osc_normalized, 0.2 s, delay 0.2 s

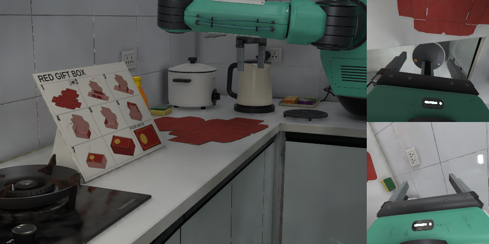R 780 -140 391, 83 52 -18, 24 -5 97, 110. L 419 83 249, 0 0 -100, 0 -100 0, 110. Base. Camera -484 1497 400, 63 -75 -20, -77 -64 0

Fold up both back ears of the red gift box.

[0.002, -0.042, -0.225, 0.179, 0.329, -0.226, -0.02, 0.174, 0.061, -0.138, 0.014, 0.000, 0.013, -0.06, 0.000, 0.000, 0.000]
